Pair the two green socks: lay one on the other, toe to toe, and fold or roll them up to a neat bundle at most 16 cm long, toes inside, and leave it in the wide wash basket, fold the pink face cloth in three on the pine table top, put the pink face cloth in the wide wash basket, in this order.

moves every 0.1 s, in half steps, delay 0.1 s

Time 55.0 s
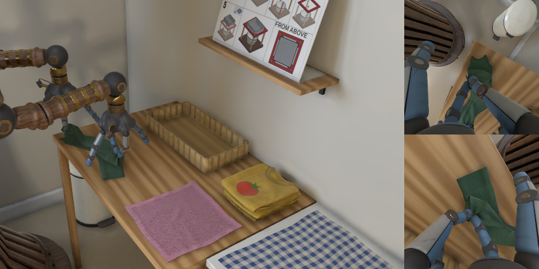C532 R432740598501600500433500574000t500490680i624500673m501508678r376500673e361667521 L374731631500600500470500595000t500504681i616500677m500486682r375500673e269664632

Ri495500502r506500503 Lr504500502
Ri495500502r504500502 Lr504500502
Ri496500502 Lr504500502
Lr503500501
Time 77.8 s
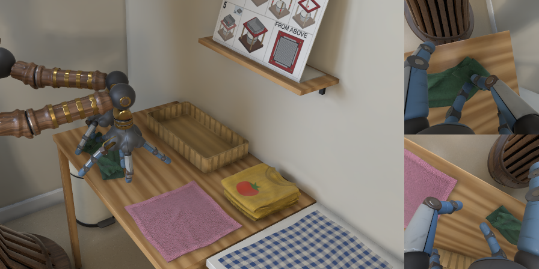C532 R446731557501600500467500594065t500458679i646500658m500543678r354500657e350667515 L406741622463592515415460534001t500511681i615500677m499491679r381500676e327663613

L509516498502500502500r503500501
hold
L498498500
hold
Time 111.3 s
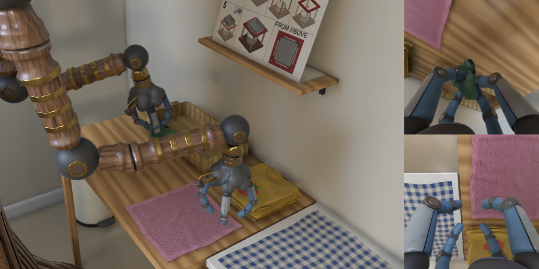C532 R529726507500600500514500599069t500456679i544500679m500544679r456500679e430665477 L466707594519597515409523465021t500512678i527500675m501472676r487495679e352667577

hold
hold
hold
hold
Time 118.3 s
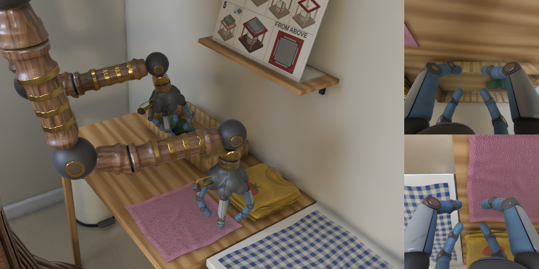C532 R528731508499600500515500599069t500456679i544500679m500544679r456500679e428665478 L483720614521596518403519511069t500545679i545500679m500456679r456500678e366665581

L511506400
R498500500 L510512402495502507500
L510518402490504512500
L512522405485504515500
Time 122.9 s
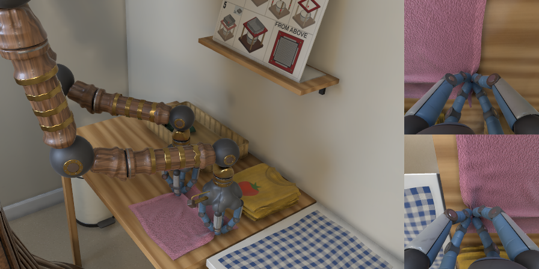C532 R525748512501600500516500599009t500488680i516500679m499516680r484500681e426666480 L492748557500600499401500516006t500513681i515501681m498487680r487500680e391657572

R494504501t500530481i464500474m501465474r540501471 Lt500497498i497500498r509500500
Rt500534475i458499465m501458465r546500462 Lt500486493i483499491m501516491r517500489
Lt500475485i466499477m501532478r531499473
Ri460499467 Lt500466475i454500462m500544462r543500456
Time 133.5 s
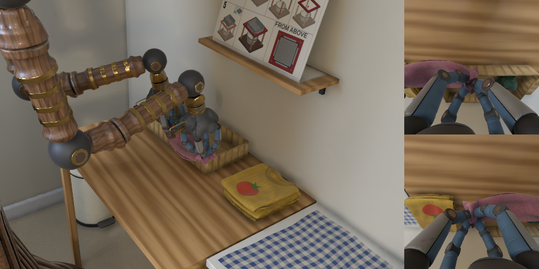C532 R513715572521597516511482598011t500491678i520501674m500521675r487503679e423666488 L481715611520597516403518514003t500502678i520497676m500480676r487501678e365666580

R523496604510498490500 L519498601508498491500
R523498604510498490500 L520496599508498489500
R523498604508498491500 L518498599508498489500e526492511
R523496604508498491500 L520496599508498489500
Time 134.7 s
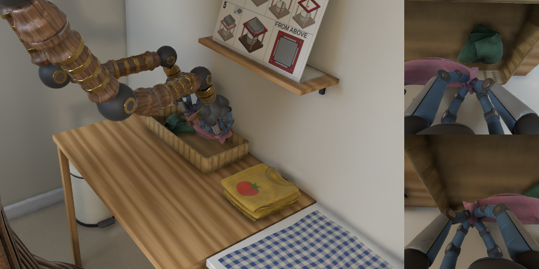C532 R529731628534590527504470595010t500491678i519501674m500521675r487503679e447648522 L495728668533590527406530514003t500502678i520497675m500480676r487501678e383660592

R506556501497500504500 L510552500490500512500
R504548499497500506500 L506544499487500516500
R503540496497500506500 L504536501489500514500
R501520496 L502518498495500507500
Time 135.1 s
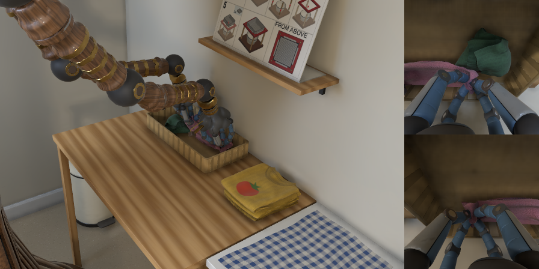C532 R531743629531592525505472596010t500491678i519501674m500521675r487503679e452640530 L497740669525595520403523512003t500502678i520497676m500480676r487501678e392655597

hold
L497496495500500500500
hold
hold
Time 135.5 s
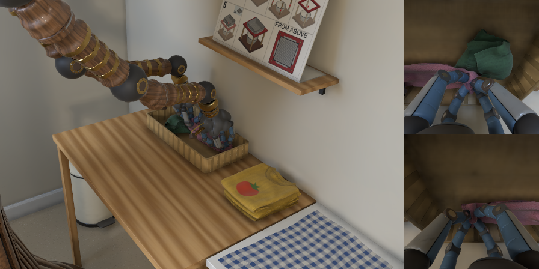C532 R531745629530592525506472596010t500491678i519501674m500521675r487503679e454638533 L497741668523596519403521512003t500502678i520497676m500480676r487501678e395653599

hold
R501496494t500529478r544497464 L495496503t500471477
R504494489t500517486i478499485m500477485r531497476 L491494506t500485487i475503483m500525483r528499478
R507494487t500491497i501499498m500500497r500497493 L491494506t500511497i499503496m500501496r498499494
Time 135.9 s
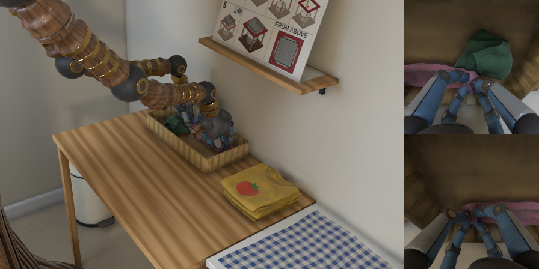C532 R531745628530592525506473596010t500491678i519501674m500521675r487503679e454638533 L497741669523596519403521511003t500502678i520497676m500480676r487501678e395653599

R507494487t500474501i520499504m500519504r474497500 L491496506t500532502i519503503m500481503r474499501
R507494487t500470501i524500505m500524505r470499501 L491496506t500534502i523501504m501475504r470497502
R504492489t500475502i524500505m500524505r470500503 L491492506t500528502i523500505m500475505r470497504
R496478489t500489501i519500503m500510502r487500501 L490476498502500498500t500514500i515500503m500489502r487499502
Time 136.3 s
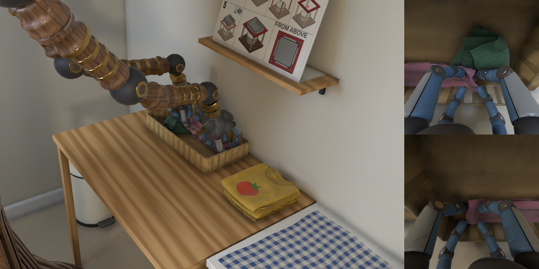C532 R533744626530592525505472596056t500463678i535501677m500539678r463500678e454639530 L495741671523596519403521512053t500534679i538500678m500462678r463500678e394653600

R487460485502500498500t500498500i515499502m500501500r497500500 L486458489505500495500t500505500i509500501m500498500r498500500
R479438482503500496500t500501500r502500500 L481438482508500491500i501500500m500503500r502500500
R475422479503500496500i498499500 L476422477508500489500i496500499r502500500
R468414474503500494500i493500499 L469416472509500487500i495500499
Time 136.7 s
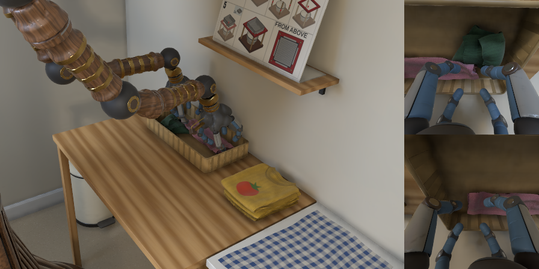C532 R530734623532591526505471596067t500457679i552500679m500544679r456500679e449646523 L492730669527594523404525512067t500543679i548500679m500456679r456500679e387657596

R460414466503500494500i492500499 L458416464510500488500
R444430453 L444432453508500491500i498500500
R430452442i497500500 L430454440
R421470434500500500500 L421470432
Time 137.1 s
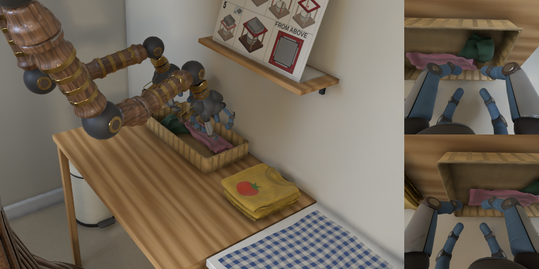C532 R522719617534590528504469595066t500457679i544500679m500543679r457500679e439656510 L484715662534590528406531514066t500543679i544500679m500457679r457500679e371664588

R417476431 L419474432
R419478432 L421478432
R423480436 L423480434
R437484447 L437484447
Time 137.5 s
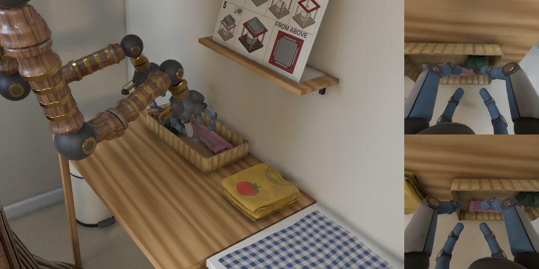C532 R503712601534590528504469595066t500457679i543500679m500543679r457500679e425664496 L465709646534590528406532514066t500543679i543500679m500457679r457500679e352667581

R452488462 L455488461
R474494479 L476494477
R489498492
L498500498
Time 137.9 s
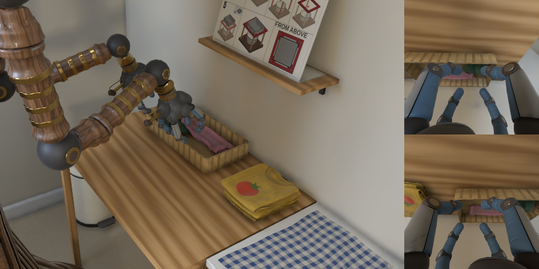C532 R495710594534590528504469595066t500457679i543500679m500543679r457500679e416666487 L456707640534590528406531514066t500543679i543500679m500457679r457500679e340668577

hold
hold
hold
hold
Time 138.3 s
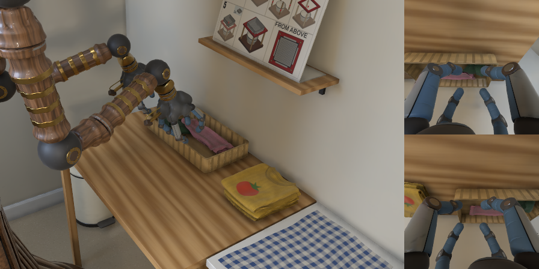C532 R495710594534590528504469595066t500457679i543500679m500543679r457500679e416666487 L457707640534590528406531514066t500543679i543500679m500457679r457500679e340668577

L499498496
R498498498 L499498496
hold
hold
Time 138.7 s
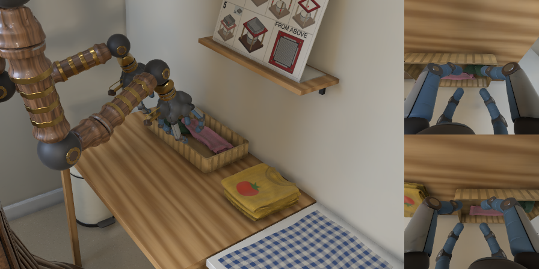C532 R494710594534590528504469595066t500457679i543500679m500543679r457500679e416666487 L456707639534590528406531514066t500543679i543500679m500457679r457500679e340668577

R498500498
hold
hold
hold
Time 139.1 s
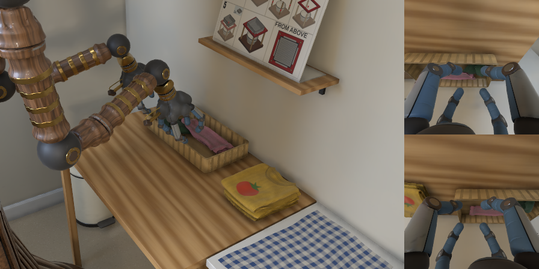C532 R494710594534590528504469595066t500457679i543500679m500543679r457500679e416666487 L456707639534590528406531514066t500543679i543500679m500457679r457500679e340668577

hold
R498498498
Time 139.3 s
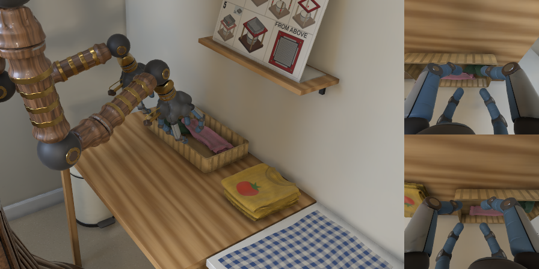C532 R494710594534590528504469595066t500457679i543500679m500543679r457500679e416666487 L456707639534590528406531514066t500543679i543500679m500457679r457500679e340668577

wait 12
L498498498
done
